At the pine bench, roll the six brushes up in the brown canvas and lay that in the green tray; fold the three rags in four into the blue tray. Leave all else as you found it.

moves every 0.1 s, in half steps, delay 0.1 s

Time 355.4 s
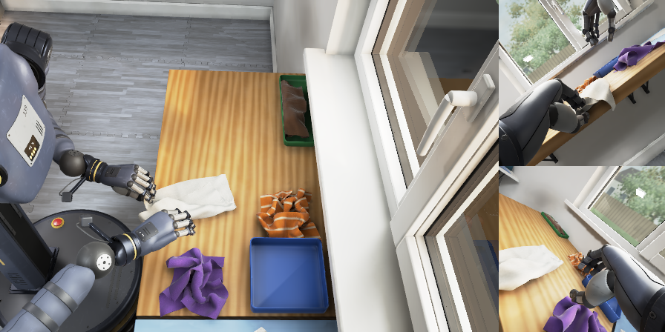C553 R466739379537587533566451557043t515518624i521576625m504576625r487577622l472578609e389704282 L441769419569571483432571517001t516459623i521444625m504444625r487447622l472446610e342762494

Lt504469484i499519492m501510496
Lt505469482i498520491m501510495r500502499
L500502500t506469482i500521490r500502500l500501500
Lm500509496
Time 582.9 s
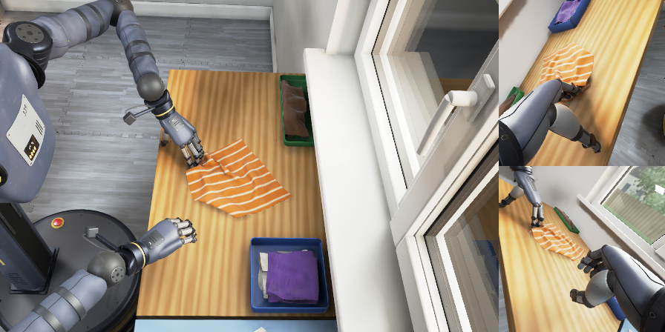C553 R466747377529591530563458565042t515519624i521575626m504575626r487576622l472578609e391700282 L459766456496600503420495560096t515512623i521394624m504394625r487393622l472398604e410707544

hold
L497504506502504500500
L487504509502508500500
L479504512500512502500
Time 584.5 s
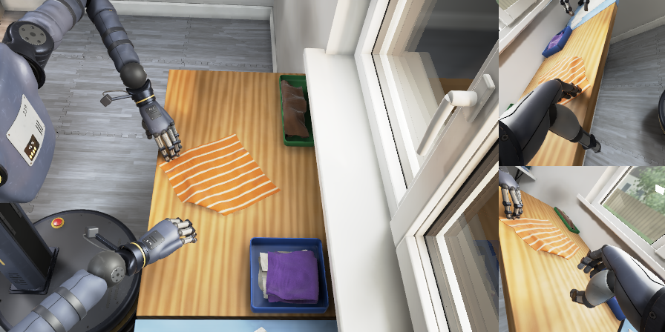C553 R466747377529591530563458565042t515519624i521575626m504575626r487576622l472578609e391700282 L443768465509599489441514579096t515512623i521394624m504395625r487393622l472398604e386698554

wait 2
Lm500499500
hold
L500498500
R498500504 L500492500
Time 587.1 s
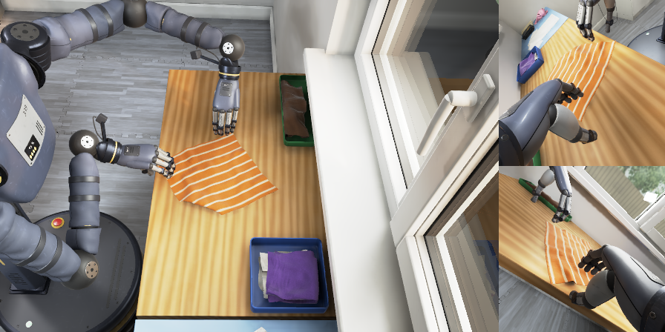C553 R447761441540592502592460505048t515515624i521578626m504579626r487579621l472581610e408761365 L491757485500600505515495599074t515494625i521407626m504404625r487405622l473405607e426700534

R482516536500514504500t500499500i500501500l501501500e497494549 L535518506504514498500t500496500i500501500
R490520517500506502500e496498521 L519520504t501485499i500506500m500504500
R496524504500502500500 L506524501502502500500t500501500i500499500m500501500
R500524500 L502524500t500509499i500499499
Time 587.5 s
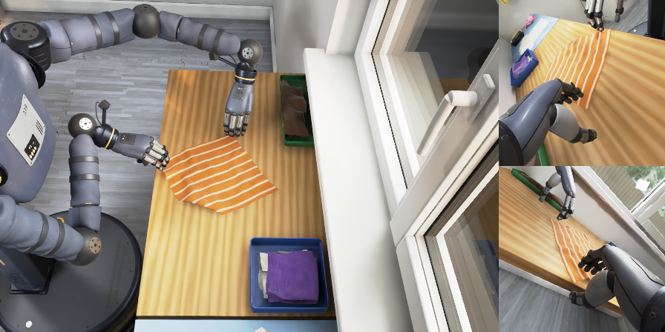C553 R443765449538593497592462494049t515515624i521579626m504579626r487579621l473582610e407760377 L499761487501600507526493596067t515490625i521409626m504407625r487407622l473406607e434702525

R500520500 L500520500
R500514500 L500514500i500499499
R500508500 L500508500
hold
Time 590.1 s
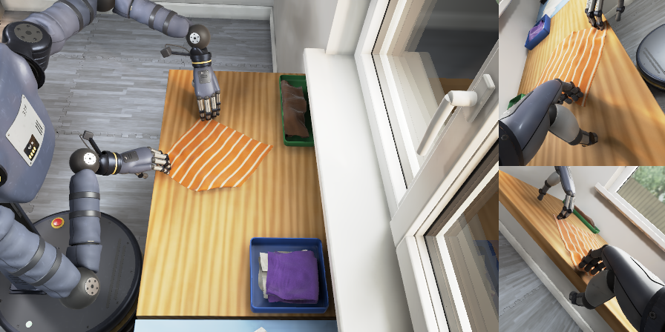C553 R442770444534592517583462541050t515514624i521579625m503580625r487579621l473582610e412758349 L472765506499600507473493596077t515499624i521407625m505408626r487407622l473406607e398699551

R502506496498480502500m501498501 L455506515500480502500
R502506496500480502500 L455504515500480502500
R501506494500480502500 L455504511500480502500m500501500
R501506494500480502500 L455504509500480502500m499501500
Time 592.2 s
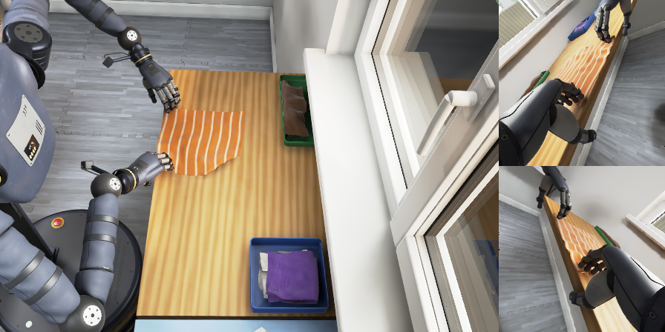C553 R443770441521593531552462576050t515514624i521579626m504579625r487579621l473582610e423741327 L440769509517597483432524569066t515494625i521413625m504412625r487412622l472411609e356682555

L502490500t500496500i500503500m500501500r500506500l500506500
L502478500502500500500t500498500i500502500m500502500r500502500l500502500
L504464500502500502500t501495500i500503500r500504500l500504500
L506452499502502504500t501487499i500507500m500505499r500504500l500503500
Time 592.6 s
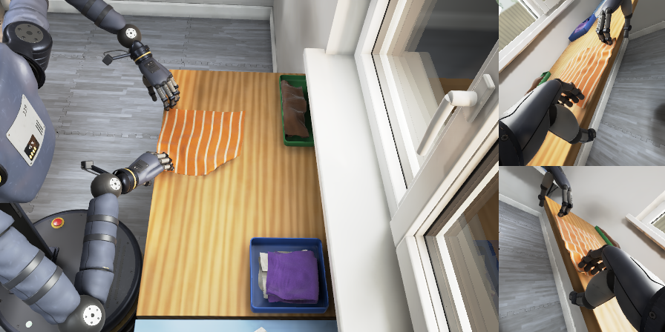C553 R443770441521593531552462576050t515514624i521579626m504579625r487579621l473582610e423741327 L440765509517597484432523569063t515492625i521415625m504414625r487416622l472414609e355681555

L510448499502502504500t500499500i500502500m500501500r500501500l500500501
L512450501504502504500t500491499i500507500m500505500l500499500
L510458501t499504500i500499500m500501500r500499500
L508470499502500502500
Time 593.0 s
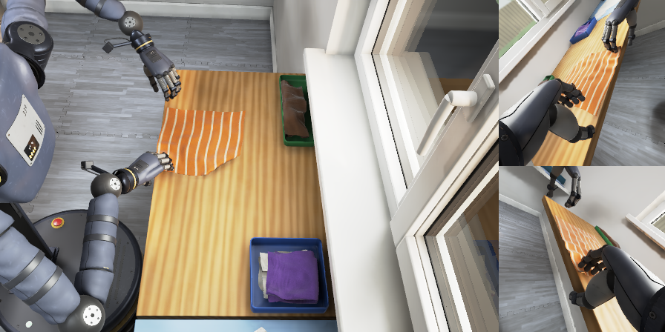C553 R443770441521593531552462576050t515514624i521579626m504579625r487579621l473582610e423741327 L442754509514598486432520571050t515484624i521421625m504418625r487417622l473415610e353677554

L504484500t500505500
hold
Rm499500500
hold
hold
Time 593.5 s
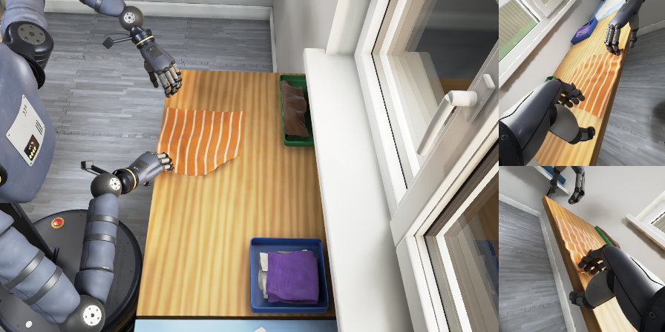C553 R443770441521593531552462576050t515514624i521579626m504579625r487579621l473582610e423741327 L443751510513598487432519571056t515488624i521418625m504418625r487417622l473416609e352676554

L502500498500502500500
L505500493500504500500
L509498487500508500500
Ri499500499m501500500 L510498481502510500500
L513496474502514498500e527502505
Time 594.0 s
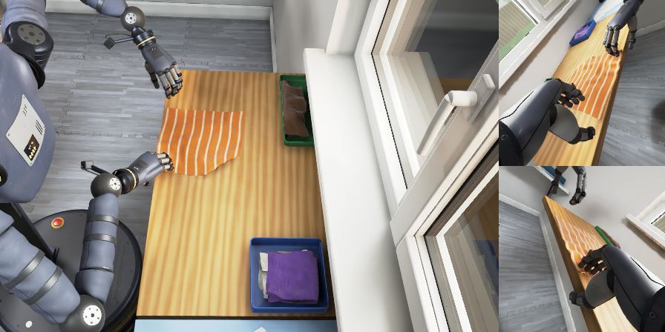C553 R443770441521593531552462576050t515514624i521579626m503580625r487579621l473582610e423741327 L444751508513598486434519573056t515488624i521418625m504418625r487417622l473416609e354677554

Rm501500501 L515496468500518498500e533502506
L516496462500520498500e539512506
L519496454500522498500e541520508
Ri501500501 L520496445500524496500e549526505
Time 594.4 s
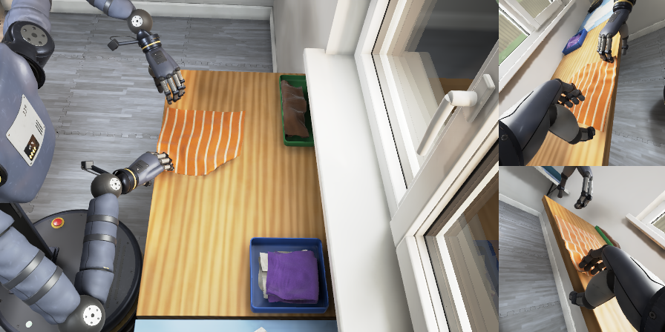C553 R443770441521593531552462576050t515514624i520579625m504580625r487579621l473582610e423741327 L447750501513598485444519581056t515488624i521418625m504418625r487417622l473416609e361678555

L520494441498524496500e549530503
Rm500499500 L517492438495524494500
L517490436493524493500
Rm499499500 L515488434491524493500
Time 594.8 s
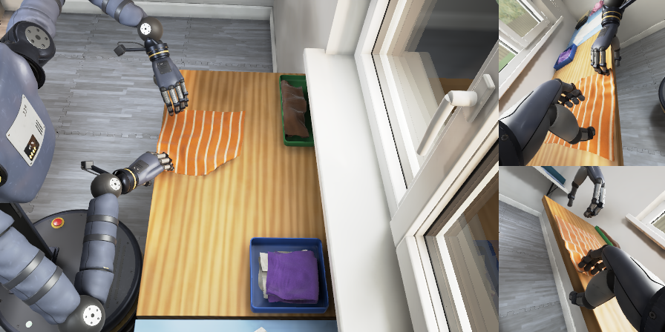C553 R443770441521593531552462576050t515514624i521579626m504580625r487579621l473582610e423741327 L451749488513597481461522589056t515488624i521418625m504418625r487417622l473416609e372685556

Re500500504 L513486436489524493500e540560494
L512484440487520491500e529572491
L510486447485516490500e523580485
L513482456483512490500e514578482
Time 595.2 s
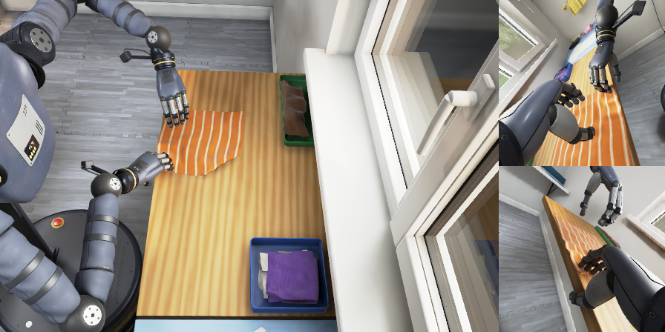C553 R443770441521593531552462576050t515514624i521579626m504580625r487579621l473582610e423742327 L454746474514595472478531593056t515488624i521418625m504418625r487418622l473416609e380698555

L512480466483508490500e506582477
L512482479483502490500e495582474
Rm500499501 L509486491483498492500e485580471
L509490507485494494500e474578469
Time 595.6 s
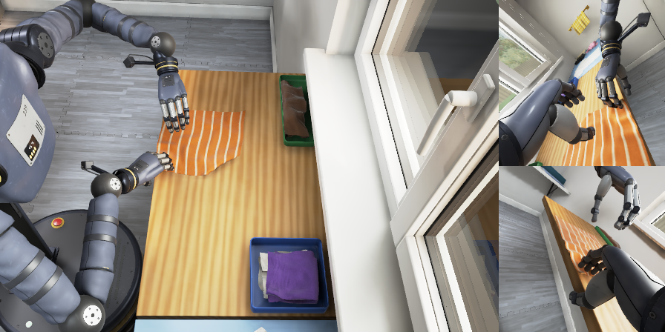C553 R443770441521593531552462576050t515514624i521579626m504580625r487579621l473582610e423742327 L456742466519589459487544589056t515488624i521418625m504418625r487418622l473416609e381716550

L508496521485488496500e464574464
L506502534486484498500e454568463
Rm501499500 L501508544488482497500e447562462
L494514555492478499500e443556460
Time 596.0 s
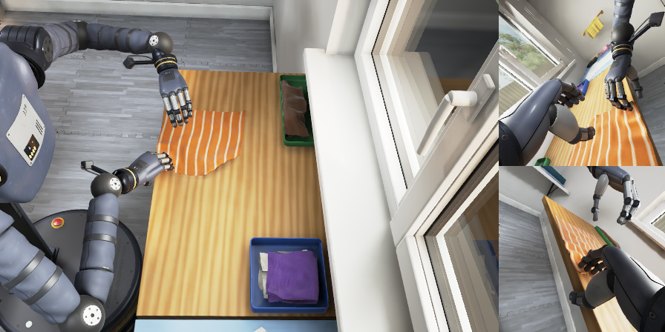C553 R443769441521593531552462576050t515514624i521579626m504580626r487579621l473582610e423741327 L458740469526583451482554582056t515488624i521418625m504418625r487418622l473416609e374733543

L489520562494476503500e439546460
L483526566494476505500e439536460
L477528567497476506500e439528460
L471530568499476508500e442522464
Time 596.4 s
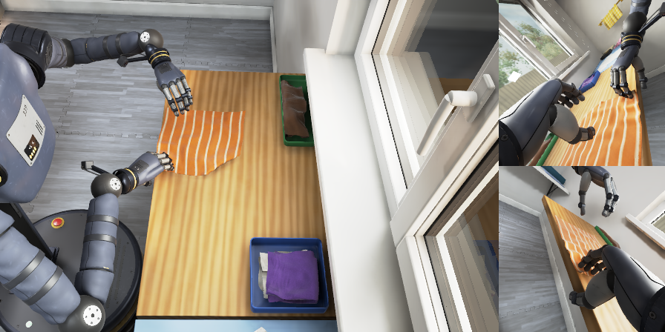C553 R444770441521593531552462576050t515514624i521579626m505580625r487579621l473582610e423742327 L456745483534580451467559574056t515488624i521418625m504418625r487418622l473416609e360743534

Rm500498500 L467530564501478508500e444516466
L466528560501480508500e448512469
Rm499498500 L466526554501482508500e455506473
L467524546501484508500e459504476
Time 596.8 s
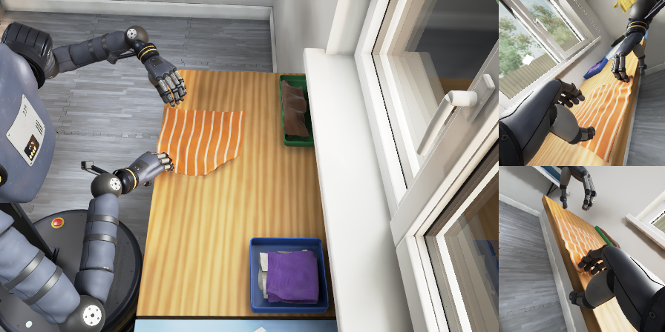C553 R444770441521593531552462576050t515514624i521579626m504580625r487579621l473582610e423742327 L449751498537582457452557566056t515488624i521418625m504418625r487418622l473416609e347747526

L470520538503486508500e468500479
L477514531503488506500e476500485
L484508520500492504500e483498490
L491506511e491500495
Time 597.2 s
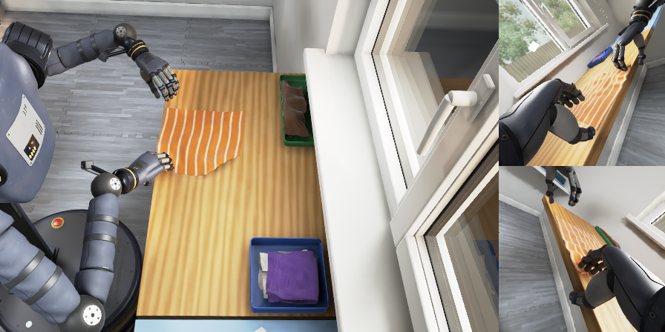C553 R443770441521593531552462576050t515514624i521579626m504580625r487579621l473582610e423742327 L442756507538584462442554561056t515488624i521418625m504418625r487418622l473416609e340748521

hold
hold
hold
Rm501498500
R500504500500500500500 L500502500t500499500i500501500m500501500r500501500l500501500
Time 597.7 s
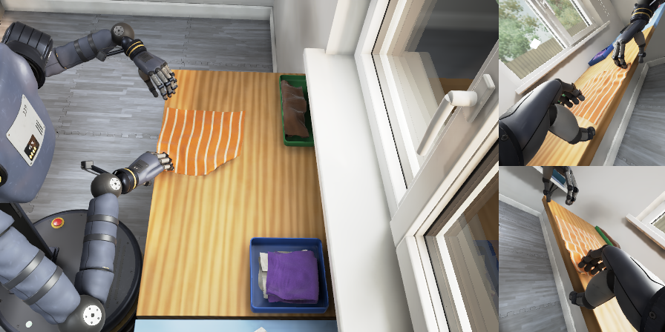C553 R443770441521593531552462576050t515514624i521579626m504580625r487579621l473582610e423742327 L441756508538585462440553560056t515488624i521418625m504418625r487418622l473416609e339748520

L502512498
R500506500500500500500 L506524497m500500501l500501500
R500506500502502500500 L510538497t500495500i500502500m500501500r500501500
R500508500502502498500t501501500i500499500m500499500r500497500l500498500 L512546497t500499500m500502500r500501500l500501500
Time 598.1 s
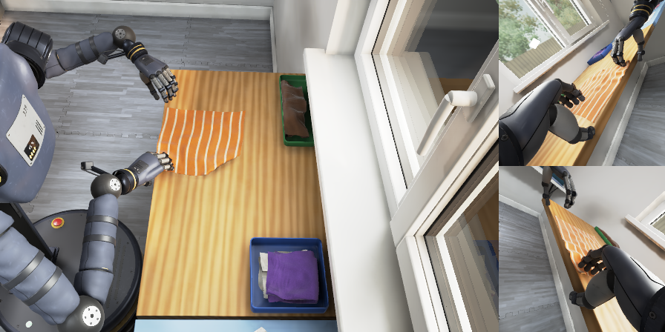C553 R444770441522592532552461576050t515514624i521579626m504579625r487579621l473582610e422742327 L442760508538585462441553560054t515487624i521419625m504418625r487418622l473417609e339749519

R500508500502502498500m500498500r500499500l500499500 L508538497500500498500t500495500i500503500
R500508500504502498500m500499500r500498500l500498500 L504528500t500501500i501500500m500500501r500502500l500501500
R500508500506502497500t500505499i499497499r500495500l500495500 L502524500i501500500m500501500
R500508500508502495500t500502500i500498500m500497501r500499500l500499500 L502522500t499500500i500501500l500502500
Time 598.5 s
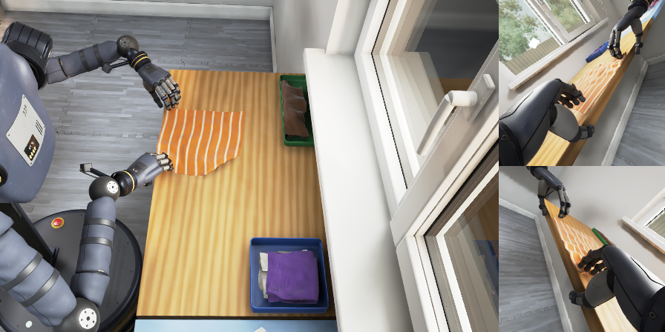C553 R444770442525590535552457574049t515515624i521579626m504579625r487578621l473580610e420744326 L443768507538584462441554560050t515484624i521421625m504419626r487420622l473418609e340751517

R500508502508502495500t500506499i500496499m500499500r500496500l500496500 L502516500t500499500m500502500
R500508502508502495500t500501500i500497500m500497500r501500500l500499500 L500510498t500497500i499503500m500503500r500503500l500503500
R498508502508502495500t500504500m500499500r500497500l500496500 L500504498498498498500t501493500i500503500m500502500
R498506502508502495500t500512499i500493500m500496500r500498500 L498502498496500496500t500497500i500503500m500504500r500504500l500503500
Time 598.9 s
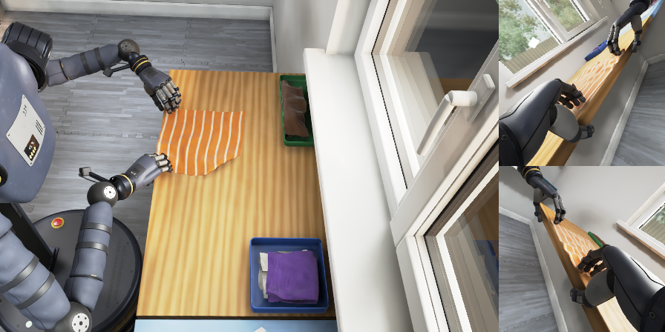C553 R444771442529587540551450570042t515520624i521576625m504578625r488574622l473576610e415747325 L443771507539584462441554560047t515483624i521422625m504421625r487422622l473420609e340752515

R498506502508502495500t500501500i500497500m500496500r500499500l500499500 L496502498496500496500t500494499i500504499m500503499r500506500l500506500
R496504504506502495500t500500501i500495500m500495500r500498500l500498500 L496500498496500496500t501485497i500510499m500506499r500506500l500506500
R496504502506500495500m500495500 L496500496496500496500t500498500i500505500m500505500r500503500l500503500
R498504502508500495500t500501500i500495500r500497500l500497500 L496500496496500496500t500500501i500504500m500504500r500503500l500503500
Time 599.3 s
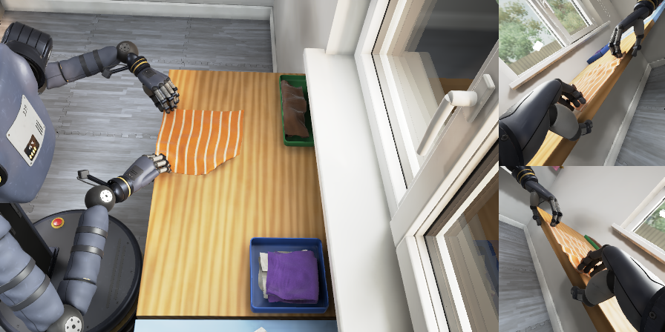C553 R443771443533583545549444567036t515523624i521573625m504575625r487572621l473574610e410750325 L443771506541581459443558557031t516472623i521427625m504426625r488428622l473426609e340753513

R498504502508502495500t500502500m500495500 L496500496496500496500i500503500m500504500
R496504504506502495500t500504500i500494500m500495500r500496500l500496500 L496500496495500494500t500496500m500501500r500504500l500504500
R496502504506502495500m500495500 L496500496495500494500t500498500m500503500
R496502504508502495500t500504500i500494500m500494500r500495500l500495500 L498500498496500496500t500496499m500501500r500504500l500504500
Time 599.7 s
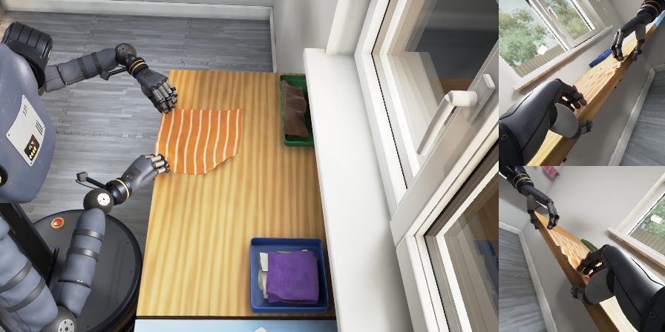C553 R443770444537579549547439563030t515526624i521570626m504571626r487568621l473570610e406753324 L442770506544578456445563555029t515473624i521430625m504429625r488432622l473429609e339754511

R494504503508502495500t500504500m500494500 L498498498496500496500t501486496i500508498m500505499
R494502503506502495500t500504499i500496499m500498499r500495500l500495500 L496498498495500494500t500497500i500504500m500505500r500505500l500505500
R496502502506502495500t501516495i500489497m500494498r500496500l500496500 L496498498495500494500
R496502504506502497500t500504500i500493499m500494499r500496500l500496500 L498496496t499503502i500501501m500504500r500505500l500505500
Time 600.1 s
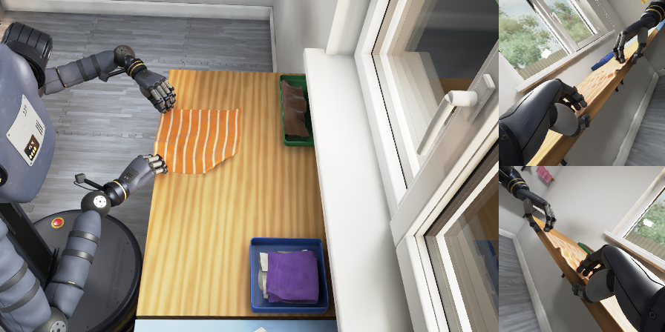C553 R442770444541575552546434559021t516531624i521566626m504567625r487563622l472565610e400756325 L441770505547575453447566553017t516466623i521435625m504434625r488436622l473434609e338755508

R496500504504502498500i500495500 L498496496498500498500i500503500m500505500
R496500502504502498500t499496503i500503501m500496501r500496500l500496500 L496496498498500498500t500498500i500504500r500505500l500505500
R496500504504502498500t499501501m500495500e490506503 L496498498498500498500t500497500i500504500m500504500
R498498504504502498500t500504500i500503500m500494500r500495500l500494500 L498496496498500498500t500497500i500504500m500505500r500506500l500505500
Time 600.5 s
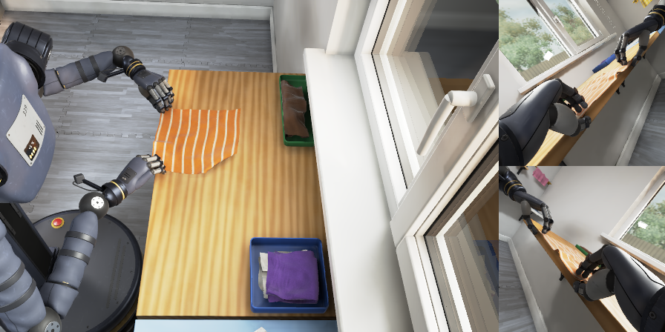C553 R441770445543572554545431556014t515534625i521563626m504563626r487559622l472560610e396758326 L440769504548573452448568552014t515467624i521438625m504439625r488442622l473439609e338756507

R500496504t500506500m500493500r500495500l500494500 L500496496t500497500i500504500r500506500l500505500
R500496504t500505500m500493499r500495500l500494499 L500496498t500497500i500504500m500505500r500506499l500505500
Rt500505500m500492499r500495500l500493499 Lt500497500i500504500m500505500r500506499l500505500
R500500500t500506500m501492499r500495500 L500498500t500497500i500504500m500505500r500505500l500505500
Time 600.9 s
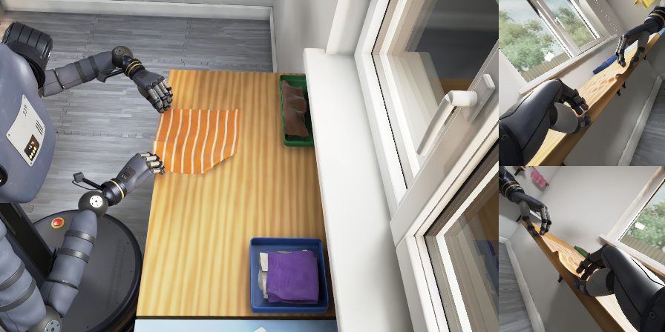C553 R441769446545571555545429555006t515540625i521565625m503557626r487553622l472553609e395758327 L440768504549572451449569551006t515464624i521443625m504444625r487449622l473445609e338756507

Rt500506500m501497499r500495500 Lt500496500i500505500m500505500l500505500
Li500505500m500506499
Rt501510496i500494499m500493497r500503500l501505500 Lt499496500i500505499m500506499
Rt500508497m500492498r500501499l500503500 Lt499495500i500506499m500506499
